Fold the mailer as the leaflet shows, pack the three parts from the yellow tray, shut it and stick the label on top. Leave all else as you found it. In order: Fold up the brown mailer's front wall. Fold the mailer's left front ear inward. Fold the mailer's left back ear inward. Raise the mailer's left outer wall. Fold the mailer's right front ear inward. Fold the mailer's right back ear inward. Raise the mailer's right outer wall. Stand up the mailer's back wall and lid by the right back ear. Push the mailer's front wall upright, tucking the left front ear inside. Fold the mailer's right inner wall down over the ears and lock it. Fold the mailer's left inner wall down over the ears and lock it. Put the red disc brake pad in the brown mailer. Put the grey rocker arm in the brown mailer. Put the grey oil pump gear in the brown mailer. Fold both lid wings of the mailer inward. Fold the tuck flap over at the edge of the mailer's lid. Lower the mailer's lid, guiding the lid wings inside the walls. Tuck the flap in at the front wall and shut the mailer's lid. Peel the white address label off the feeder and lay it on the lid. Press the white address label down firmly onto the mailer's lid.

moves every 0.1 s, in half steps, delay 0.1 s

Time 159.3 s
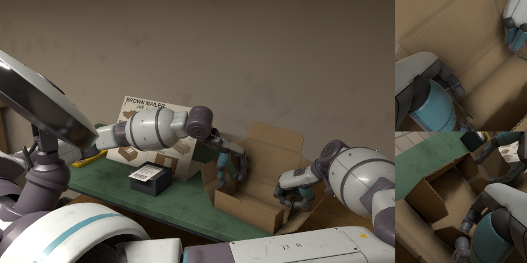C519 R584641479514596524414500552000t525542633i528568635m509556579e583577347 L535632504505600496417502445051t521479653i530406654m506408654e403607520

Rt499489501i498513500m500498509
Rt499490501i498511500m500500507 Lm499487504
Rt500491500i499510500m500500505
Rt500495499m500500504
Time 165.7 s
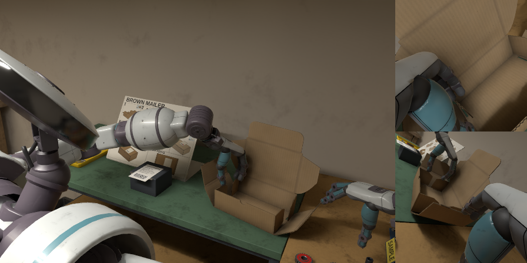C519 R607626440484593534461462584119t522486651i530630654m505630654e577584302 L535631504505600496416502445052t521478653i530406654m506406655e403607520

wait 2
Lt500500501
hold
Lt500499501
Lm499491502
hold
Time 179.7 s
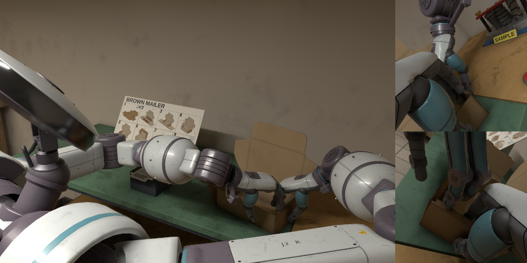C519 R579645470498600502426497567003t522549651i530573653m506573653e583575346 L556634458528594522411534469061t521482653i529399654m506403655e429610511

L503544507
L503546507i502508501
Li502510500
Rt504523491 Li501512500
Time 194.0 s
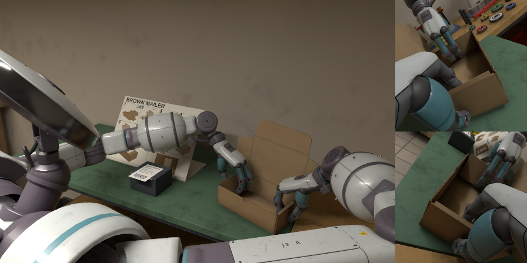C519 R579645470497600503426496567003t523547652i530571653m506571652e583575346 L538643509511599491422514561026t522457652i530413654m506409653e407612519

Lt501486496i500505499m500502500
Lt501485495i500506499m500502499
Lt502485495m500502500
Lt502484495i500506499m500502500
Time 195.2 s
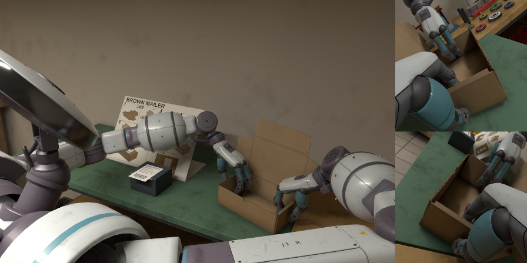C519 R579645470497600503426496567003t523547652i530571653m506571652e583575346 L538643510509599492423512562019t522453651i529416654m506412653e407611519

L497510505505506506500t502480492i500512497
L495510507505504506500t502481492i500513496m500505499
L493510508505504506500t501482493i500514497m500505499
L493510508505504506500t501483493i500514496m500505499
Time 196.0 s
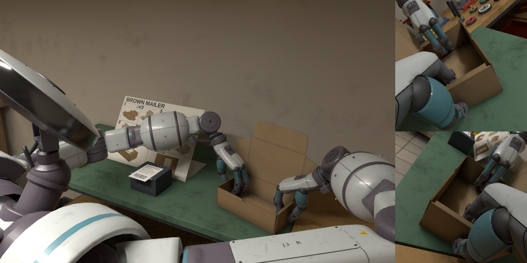C519 R579645470497600503426496567003t522547652i530571653m506571652e583575346 L536646512503600498426504567005t523443649i530418653m506417652e409609518

hold
Lt500482492
Li499518494m500507498
Rt502516494i499487495m500496498
R501512502497502500500t500504499i500497499m500499500
R501510502497504500500t500499500i500501500m500501500
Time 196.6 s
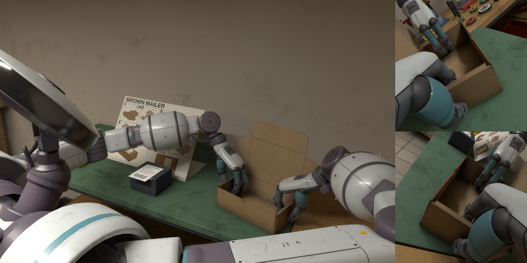C519 R579645470497600503426496567003t522547652i530571653m506571652e583575346 L536646512503600498426504567004t523443649i530419653m506417653e409609518

R500508503499504498500
R501506502499504498500t500499500i500501500
R500502500499504498500m500501500
R498500501499506498500t500497500i500503500m500503500
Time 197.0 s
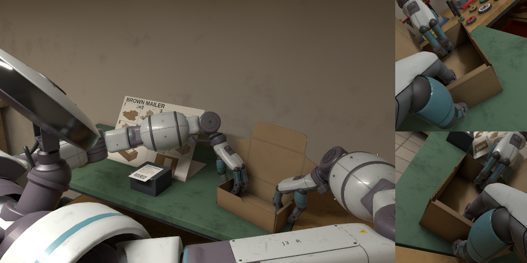C519 R579646471498600501428498569008t522545652i531573654m506573653e583574346 L536647512503600498426504567004t523443650i529419653m506417652e409609519

R498498501499506498500t500490500i500509500m500509500
R498490501499504498500t500486501i500513501m500515501
R500468500t499489501i499509501m500510502
R500442500m500504502
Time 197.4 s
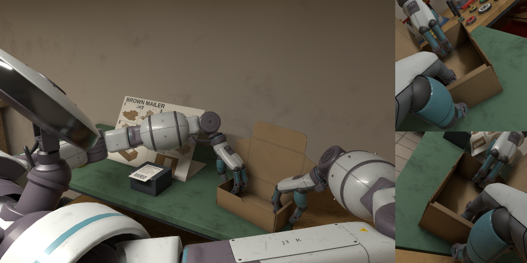C519 R578646471499600500430499572026t522536652i531582654m506582653e583573346 L536646512503600498426503567004t523443650i529419653m506418652e409609519

R500422500
R496418501t500499500
R487422506500506500500 Lt499481491i500518494m500508497
R475436510503516500500
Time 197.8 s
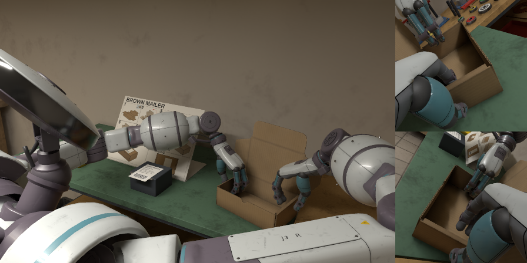C519 R578631471500600501430499572035t521531653i530586655m506587655e582568345 L536646512503600498426504567004t523443650i529420653m506418652e409609518

R456460515507528499500
R438482519512538498500
R422494524514546499500
R416498527516548497500
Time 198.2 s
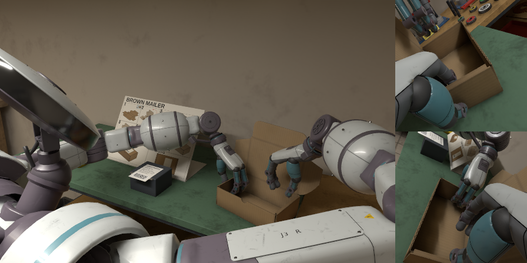C519 R570621474501600505445496583035t521530653i530586655m506587655e580561340 L536647512503600498426504567004t522443650i530420653m506418652e409609518

R422500524514544499500e483448485
R432500521514538499500e477436500
R438502519513534500500e467416516 Lt499482492
R443500515512530498500e466420522
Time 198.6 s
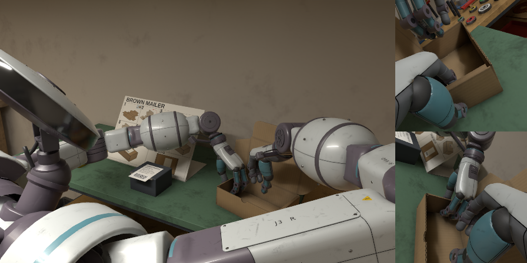C519 R554621480506599513475488596036t521530653i530586655m506587655e576549337 L535647512502600498426503567004t522443650i530420653m506418652e409609519

R444502514509528498500e482460522
R450502515509528498500e500502523
R445504518510534500500e515534531
R436502523512540498500e517540550
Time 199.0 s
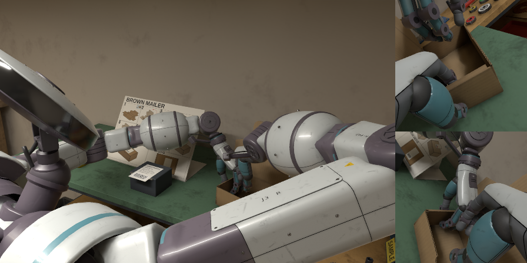C519 R543621483510598519495482598036t521530653i530586655m506587655e572540342 L535647512502600498426503567004t522444650i530420653m506418652e409609518

R432508524513540497500e510532569
R441520522512534498500
R459534516509524498500
R476544509504514499500
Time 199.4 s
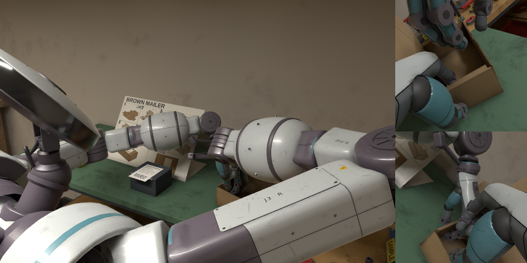C519 R530623488517596523522473594036t521530653i530586655m506587655e574546355 L536647512502600498426503567004t522444650i530420653m506418652e409609518

R490540503503506500500
R497522500
hold
Lt498482492m501508497
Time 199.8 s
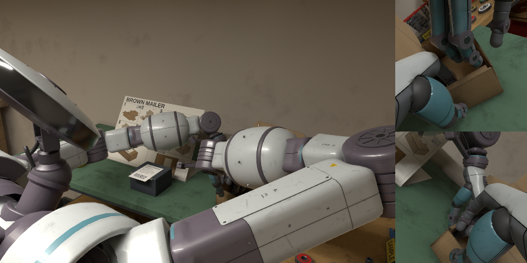C519 R527630489518595525528471592036t521530653i530586655m506587655e575550362 L536647512502600498426503567004t522444650i530420653m506418652e409609518

hold
R500502500
hold
R499500498
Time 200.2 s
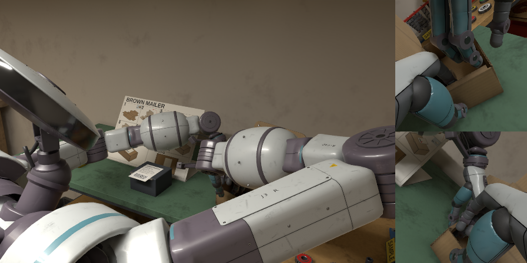C519 R527630489518595525528471592036t521530653i530586655m506587655e575550362 L536646512502600498426503567004t522444650i530420653m506418652e409609518

hold
hold
hold
R500502500
R499510506500504500500
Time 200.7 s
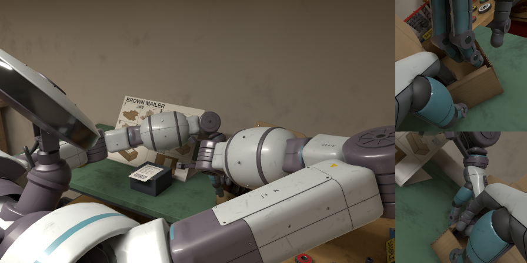C519 R527630489518595525528471592036t521530653i530586655m506587655e575550361 L536647512502600498426503567004t522444650i530420653m506418652e409609519

R499518511500506500500
R499520511
R499516506500502500500
R502516499
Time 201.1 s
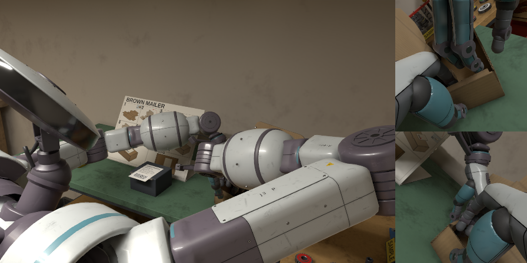C519 R526633491519595524530471591035t521530653i530586655m506587655e574551365 L535647512502600498426503567005t521445650i530422653m506418653e409609518

R500514497
R500514497i501501500
R500514497
R500516497 Lt500480491i500515495m500510496
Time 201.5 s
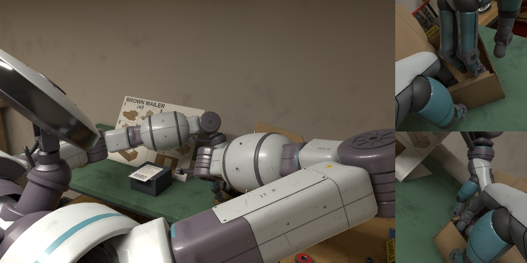C519 R527636490519595524531471591035t521530653i530586655m506587655e575552366 L536647512502600498426503567005t520445651i530422653m506417653e409609518

R500514497
R499516498
R499514498
R498510501 Lt502479491
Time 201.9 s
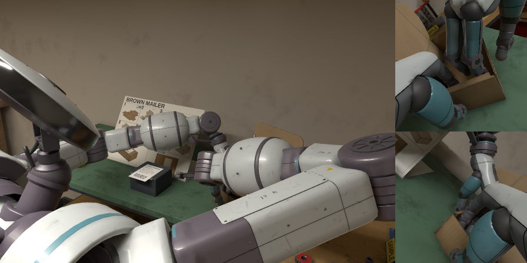C519 R527639490519595524531471591036t521530653i530586655m506587655e575554366 L536647512502600498426503567005t520445651i530423653m506417653e409609518

hold
Ri500501500
hold
R500500500i499501500
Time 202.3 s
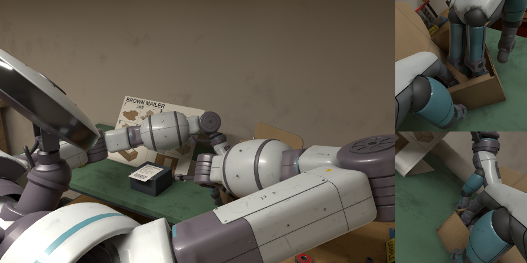C519 R527640490519595524531471591036t521530653i530586655m506587655e575555366 L536647512502600498426503567005t520445651i530423653m506417653e409609518

R500504500
R500510500
R500514500
R500516500
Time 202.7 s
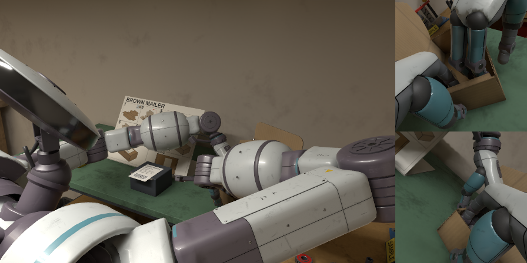C519 R527642490519595524531471591036t521530653i529586654m506587655e576555367 L536647512502600498426503567005t520445651i530423653m506417653e409609518

R500516500i501500500 Lt503478490m501511495
R500516500
hold
hold
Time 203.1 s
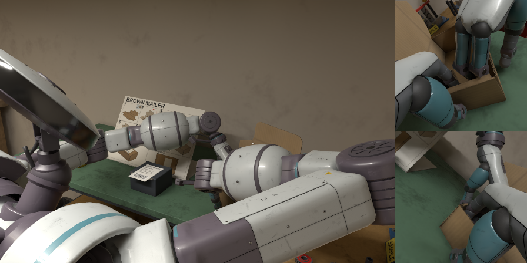C519 R527645490519595524531471591036t521530653i530586654m506587655e576557367 L536647512502600498426503567005t520445651i530423653m507417653e409609518

hold
L500506500t504478491m500511496
R500504500 L500510500
R498508501
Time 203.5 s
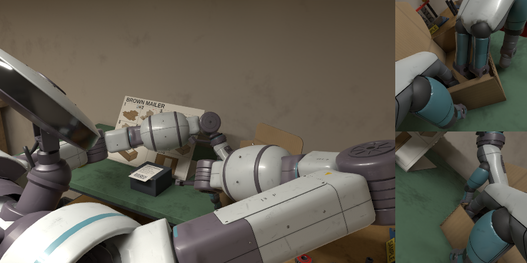C519 R527645490519595524531471591036t521530653i530586654m506587655e576557368 L536647512502600498426503567005t520445651i531423653m507417653e409609518

R498512501
R501512502
R501512502 L502510499
R501512502 Lt505478490
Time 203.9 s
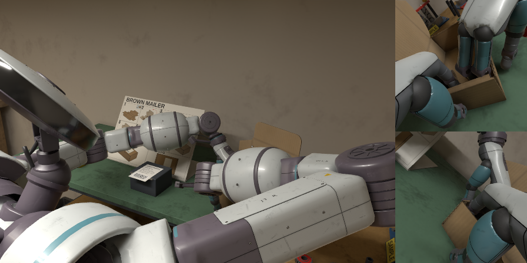C519 R527646490519595525531470590035t521530653i530586654m506587655e576559368 L535647512503600498426504567005t520445651i531424653m507417653e409610518

R501514502i500500501
R501516502t500498501
hold
R503516503
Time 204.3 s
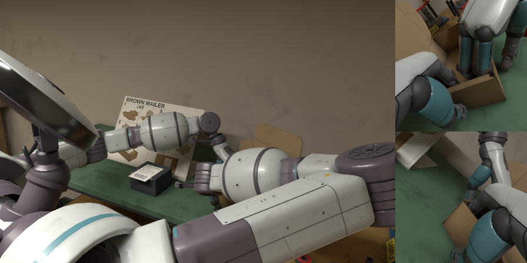C519 R526647489519595524531471591034t521532653i530586655m506587655e576559368 L535647512503600498426504567004t520445651i531424653m507417653e409610518

R503520503t501496501
R503522503t501495501i501500499
hold
Rt502494502 Lt506478490m500512495
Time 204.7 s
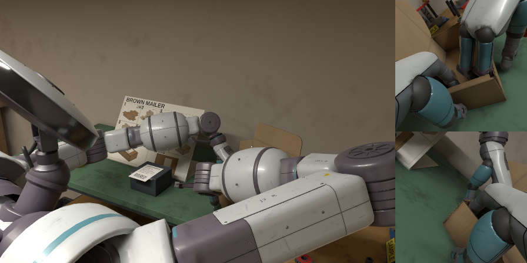C519 R526647489518595524531471591032t520533652i530585655m506587655e576559368 L535647512503600498426504567004t520445651i531424653m507417653e409610518

R505522503t503493502
Rt503492502i500502500
Rt503491502
Rt503490502
hold
R504526505t503489502 Lt507478490
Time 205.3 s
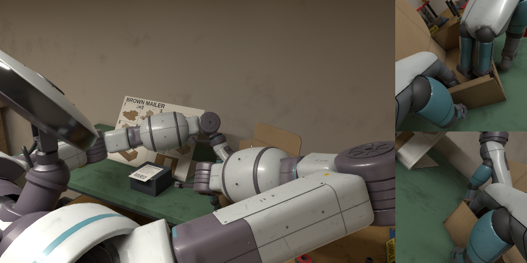C519 R526647489519595524531472591032t520533653i530585654m506587655e576558368 L535647512503600498426504567004t520445651i531424653m506417653e409610518

R504530505t504488502i500502501
hold
Rt505487502
Rt505486502
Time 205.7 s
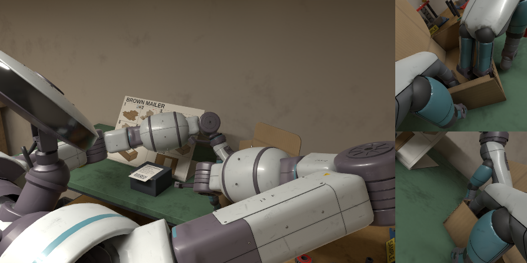C519 R526647489519595524530471591034t520533653i530587655m506587655e576558369 L535647512503600498426504567005t520445651i531424653m506417653e409610518

hold
Rt505486502
Rt506485502 Lt508477490i499513496
Ri500501499
R504534502t506484502
R504538502t507484503
Rt507483503i501501500
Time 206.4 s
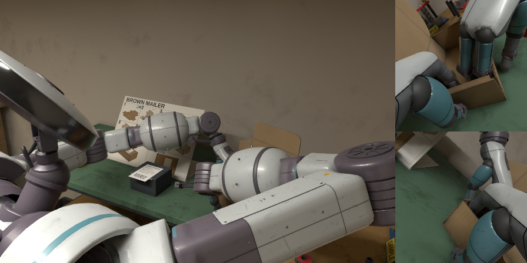C519 R526647489519595524530471591033t520533652i530586654m506587655e576559369 L535647512503600498426504567005t520445651i530424653m506417653e409610518

Rt507482503
Rt507481503
Rt507480503
Rt508480503i500501501
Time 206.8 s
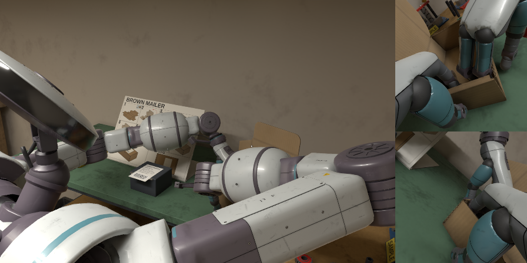C519 R526647489519595524530472591033t520533652i530586654m506587655e576558369 L535647512503600498426504567005t520445651i530424653m506417653e409610518

Rt508479503
L504506505t509477490
Rt508479503
Rt508478503
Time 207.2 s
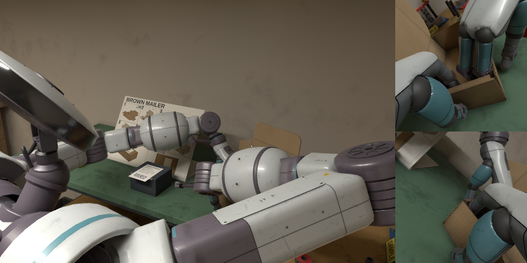C519 R526647489519595524530472591034t521532653i530587655m506587655e576558369 L535647512503600498426503567005t521445651i530424653m506417653e409610518

hold
Rt509477503 L504506505
Rt509477502
L503506503500500500500
Rt509476502
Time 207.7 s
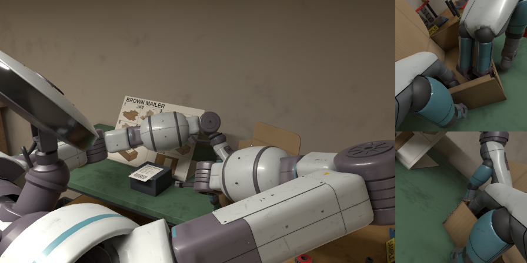C519 R526647489519595523530472591034t521532653i530586655m506587655e576558369 L535647512502600498426503567005t521445651i530424653m506417653e409610518

Rt509476502 Lt509478490i499512496
Ri500500499 Lt504489496i499506498m500506498
Rt509476501 Lt499500500i501500500m500500501
Lt500501500i500499500m500499500
Rt510475501 L504506505
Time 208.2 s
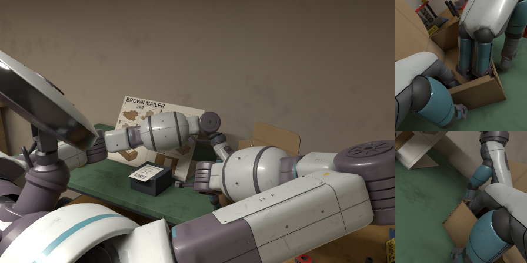C519 R526647490519595524530472591034t521531653i530585654m506587655e576558369 L535647512503600498426503567007t520447652i531423653m506416654e409610518

Lt501500499i500499500m500499499
Rt510476502 Lt501500500i500499500m500499500
Lt501502500i500497500m500497500
Lt502502500i500497500
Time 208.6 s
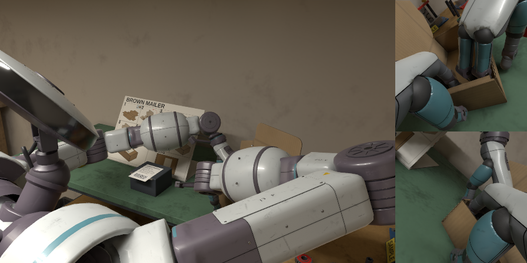C519 R526647490519595523530472591035t521531652i530586654m506587655e576558369 L535647512503600498426503567012t520449652i530421654m506414653e409610518

Ri500500501
hold
hold
Rt511477503 Lt501499499i500501500m500501499
hold
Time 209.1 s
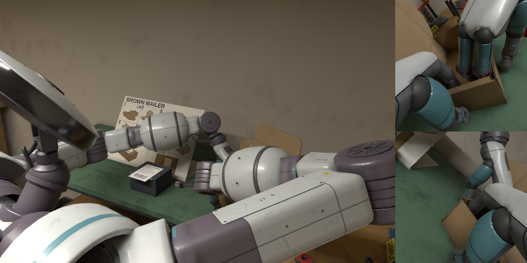C519 R526647490519595523530472591035t521531652i530586655m506587655e576558369 L535647512503600498426503567016t521451652i530418654m506411653e409610518

hold
Lt500498500m500501500
Lt500503501i499499501m499498502
Lt501498499i499502499m499500501
L502506506t501495498i499505499m500501500
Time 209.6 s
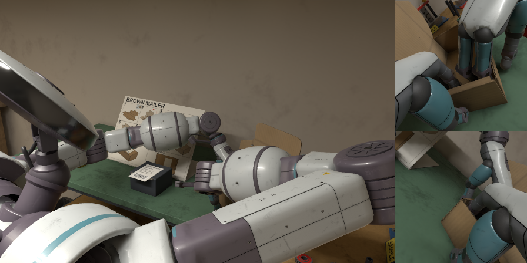C519 R526647490519595523530472591035t521531653i530586655m506587655e576558369 L535647512503600498426503567017t521452652i530418654m506411653e409610518

Lt501496499i500504499
hold
hold
R501544502 Lt500499500i500501500
R501548502t511476502 Lt500501500
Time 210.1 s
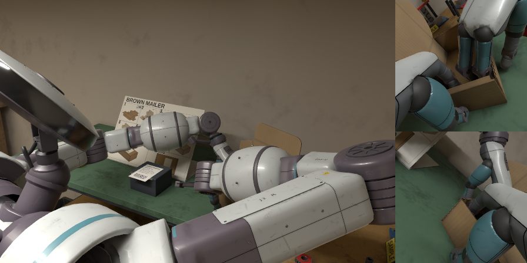C519 R526647490519595523530472591035t521531653i530586655m506587655e576558369 L535647512503600498426503567015t522451651i530420654m506412653e409610518

Lt500502501i500500501m500499501
L504506505t500503501i500499500
Li500499500
hold
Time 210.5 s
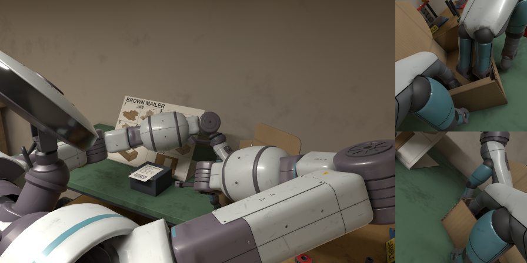C519 R526647490519596523530472591035t521531653i530586655m506587655e576558369 L535647512503600498426503567019t521454652i530418654m506411654e409610518

Lt500501500
Lt500502500
R503548500
R503552500t511476502
